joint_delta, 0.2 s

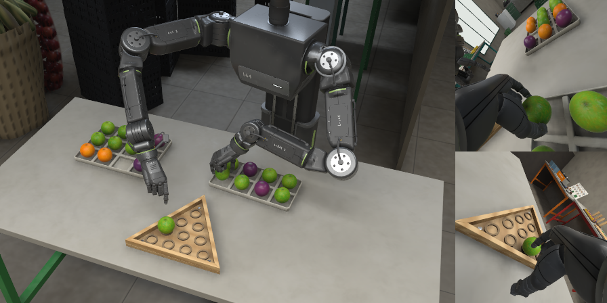R joints 96 32 -127 85 121 -21 -32, 564 -95 97, 1 0 -100, 46 89 1, 47, tips 13 -2 105, 13 80 106, 5 37 62, -8 34 54, -18 33 49. L joints 41 33 -82 128 22 -68 41, 335 -20 59, 0 0 -100, -64 77 0, 30, tips 13 -10 104, 13 -69 105, 5 -37 55, -8 -34 50, -18 -33 45. Torso joints 782. Base. Camera 1379 690 1191, -64 -42 -64, -56 83 1

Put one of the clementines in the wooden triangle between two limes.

R520608485603472492459501t500500500i500501500m500500499r500500502l500500500 L570495543461599497480485t501488499i501512499m500500499r500499499l500500499 T499 B500500500
